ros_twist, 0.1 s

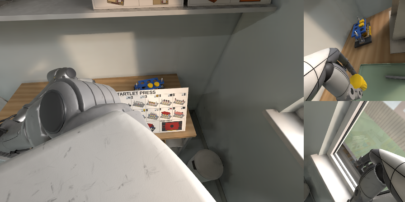R 544 -240 679, 0 0 -100, 100 0 0, 104, tips 9 -10 133, 25 112 135, 7 113 135, -11 113 131. L 55 735 147, -1 1 -100, -98 -18 1, 22, tips 14 -24 134, 17 -74 135, 7 -49 67, -12 -46 60. Base. Head 58 53. Camera 91 64 788, 32 51 -80, 84 -54 0

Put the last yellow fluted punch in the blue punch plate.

right_twist: {linear: {x: 0.000, y: 0.000, z: 0.000}, angular: {x: 0.00, y: 0.00, z: 0.00}}
right_gripper: {position: 0.104}
right_thumb: {thumb_x: 0.000, thumb_y: 0.000, thumb_z: 0.000}
right_index: {index_x: 0.000, index_y: 0.000, index_z: 0.000}
right_middle: {middle_x: 0.000, middle_y: 0.000, middle_z: 0.000}
right_ring: {ring_x: 0.000, ring_y: 0.000, ring_z: 0.000}
left_twist: {linear: {x: 0.195, y: -0.037, z: 0.019}, angular: {x: 0.00, y: -0.01, z: -0.69}}
left_gripper: {position: 0.007}
left_thumb: {thumb_x: 0.000, thumb_y: 0.000, thumb_z: 0.000}
left_index: {index_x: 0.000, index_y: 0.000, index_z: 0.000}
left_middle: {middle_x: 0.000, middle_y: 0.000, middle_z: 0.000}
left_ring: {ring_x: 0.000, ring_y: 0.000, ring_z: 0.000}
cmd_vel: {linear: {x: 0.000, y: 0.000}, angular: {z: 0.00}}
head: {pan: 0.00, tilt: 0.00}
